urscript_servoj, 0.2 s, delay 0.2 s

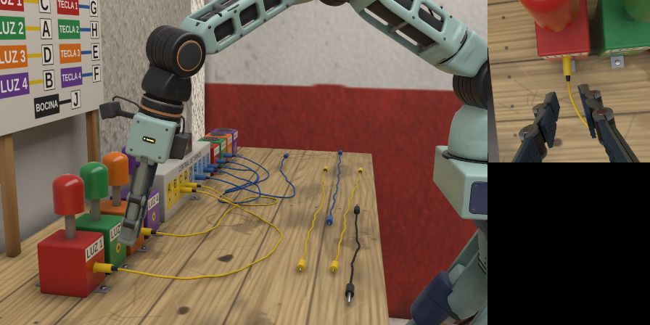R joints -16 54 28 69 -37 51 45, 632 332 910, 25 4 -97, 11 -99 -1, 30. Torso joints 349. Base. Camera 348 1149 1205, 13 -97 -22, -99 -14 1
servoj([-0.2766, 0.9378, 0.4888, 1.2086, -0.6379, 0.8964, 0.7895])
rq_move(200)
set_torso([0.349])
set_base([0.000, 0.000, 0.0000])

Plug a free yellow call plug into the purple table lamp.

servoj([-0.1137, 0.7804, 0.6062, 1.5400, -0.6525, 0.7525, 0.5495])
set_base([0.000, 0.000, -0.0004])
